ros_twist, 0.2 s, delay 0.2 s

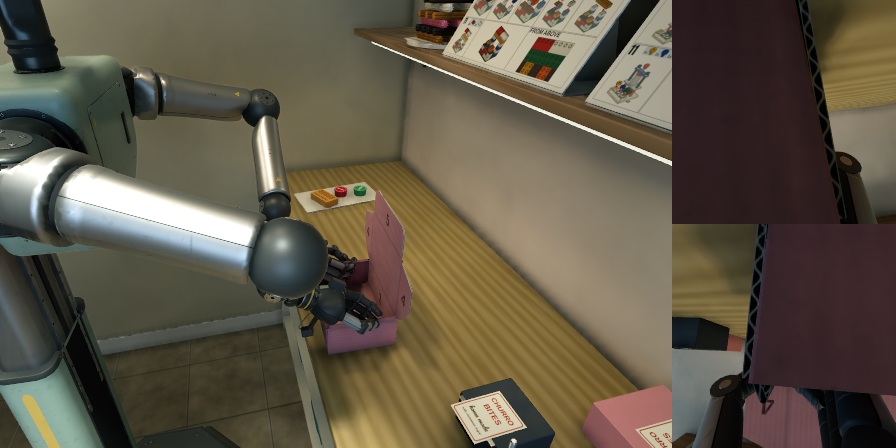R 577 -102 80, 86 -8 -51, 2 99 -13, 2, tips 0 -10 142, 23 19 148, 0 10 145, -23 -1 141. L 576 123 66, 86 10 -50, -1 98 19, 6, tips 0 15 144, 23 -12 146, 0 -9 145, -23 3 140. Base. Camera 362 -772 730, 17 85 -50, 98 -20 0

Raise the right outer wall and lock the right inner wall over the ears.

right_twist: {linear: {x: -0.001, y: -0.001, z: -0.004}, angular: {x: 0.00, y: 0.00, z: 0.00}}
right_gripper: {position: 0.000}
right_thumb: {thumb_x: 0.000, thumb_y: 0.000, thumb_z: 0.000}
right_index: {index_x: 0.000, index_y: 0.000, index_z: 0.000}
right_middle: {middle_x: 0.000, middle_y: 0.000, middle_z: 0.000}
right_ring: {ring_x: 0.000, ring_y: 0.000, ring_z: 0.000}
left_twist: {linear: {x: 0.000, y: 0.000, z: 0.000}, angular: {x: 0.00, y: 0.00, z: 0.00}}
left_gripper: {position: 0.000}
left_thumb: {thumb_x: 0.000, thumb_y: 0.000, thumb_z: 0.000}
left_index: {index_x: 0.000, index_y: 0.000, index_z: 0.000}
left_middle: {middle_x: 0.000, middle_y: 0.000, middle_z: 0.000}
left_ring: {ring_x: 0.000, ring_y: 0.000, ring_z: 0.000}
cmd_vel: {linear: {x: 0.000, y: 0.000}, angular: {z: 0.00}}
